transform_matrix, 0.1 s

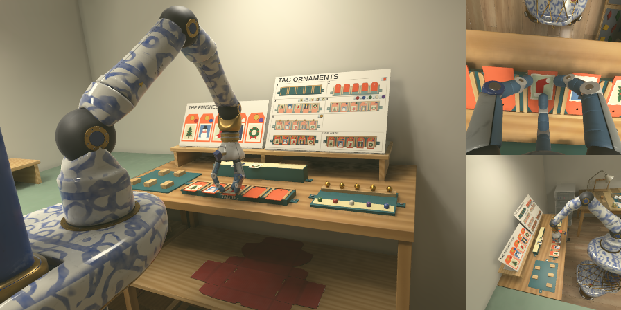R 505 -70 883, -16 -1 -99, 44 90 -7, 34, tips 0 -28 146, 23 14 146, -17 9 142. Base. Camera -402 -580 1248, 85 46 -24, 46 -89 -9
matrix: -0.887 0.436 -0.155 0.505 0.442 0.897 -0.006 -0.070 0.137 -0.074 -0.988 0.883; gripper: 0.034; thumb: 0.000 -0.028 0.146; index: 0.023 0.014 0.146; middle: -0.017 0.009 0.142
base: 0.000 0.000 0.000

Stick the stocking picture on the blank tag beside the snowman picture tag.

matrix: -0.886 0.436 -0.159 0.500 0.442 0.897 -0.007 -0.070 0.139 -0.076 -0.987 0.880; gripper: 0.059; thumb: 0.000 -0.037 0.147; index: 0.033 0.018 0.147; middle: -0.035 0.020 0.147
base: 0.000 0.000 -0.001
